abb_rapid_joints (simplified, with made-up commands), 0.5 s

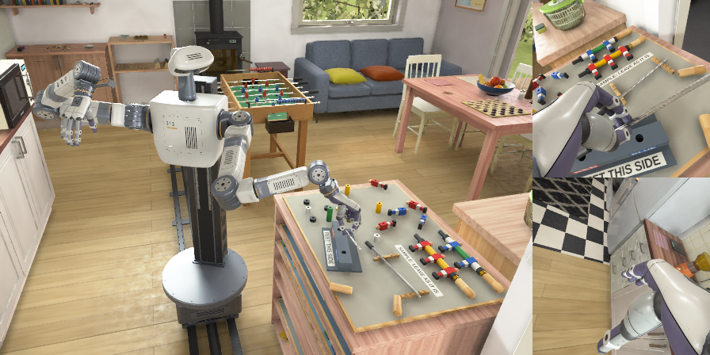R joints 116 73 -63 133 -81 104 -119, 359 -270 356, 0 0 -100, 100 0 0, 96, tips 15 -12 123, 21 106 124, 4 106 125, -13 107 122, -28 104 102. L joints 69 2 74 103 -57 -72 11, 422 674 128, 35 6 -94, 21 -98 2, 3, tips 15 -37 124, 24 -55 126, 7 -55 125, -10 -42 56, -22 -42 51. Torso joints 643. Base. Camera 1520 584 932, -86 -15 -49, -18 98 2
T_ROB_R: MoveAbsJ [116.1,72.9,-62.6,133.2,-80.6,104.5,-119.3], v10, fine, tool0;
T_ROB_R: g_MoveTo 96.0;
T_ROB_R: Set_thumb [14.9,-12.0,123.1];
T_ROB_R: Set_index [21.1,105.7,124.2];
T_ROB_R: Set_middle [3.9,106.3,125.3];
T_ROB_R: Set_ring [-12.5,106.7,121.6];
T_ROB_R: Set_little [-28.1,104.4,102.2];
T_ROB_L: MoveAbsJ [68.7,1.8,74.3,102.9,-56.8,-71.9,11.0], v10, fine, tool0;
T_ROB_L: g_MoveTo 3.2;
T_ROB_L: Set_thumb [15.5,-36.8,124.1];
T_ROB_L: Set_index [24.0,-54.6,125.5];
T_ROB_L: Set_middle [6.9,-55.2,125.3];
T_ROB_L: Set_ring [-10.1,-42.2,56.1];
T_ROB_L: Set_little [-22.0,-42.0,51.0];
Set_torso [642.8];
Set_base [0.0,0.0,0.0];

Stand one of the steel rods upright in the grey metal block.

T_ROB_R: MoveAbsJ [116.1,73.0,-62.6,133.2,-80.6,104.4,-119.3], v10, fine, tool0;
T_ROB_L: MoveAbsJ [67.7,1.4,75.2,104.1,-55.1,-70.8,10.9], v20, fine, tool0;
T_ROB_L: g_MoveTo 0.0;
T_ROB_L: Set_thumb [17.0,-48.8,120.0];
T_ROB_L: Set_index [22.5,-48.3,123.3];
T_ROB_L: Set_middle [6.2,-48.8,122.3];
T_ROB_L: Set_ring [-10.5,-41.7,56.7];
T_ROB_L: Set_little [-21.6,-42.0,50.8];
Set_base [0.1,0.1,0.0];
